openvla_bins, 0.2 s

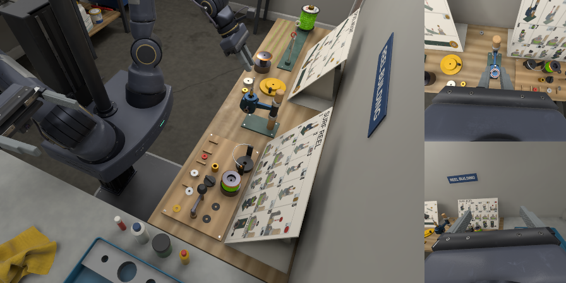R -305 -31 509, 95 28 -11, -29 76 -57, 110. L 124 -259 893, 53 70 48, -42 71 -56, 21. Base. Camera 802, 2 -61 -79

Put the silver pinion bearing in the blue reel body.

128 128 128 128 128 128 255 138 135 128 128 128 128 40 128 128 128
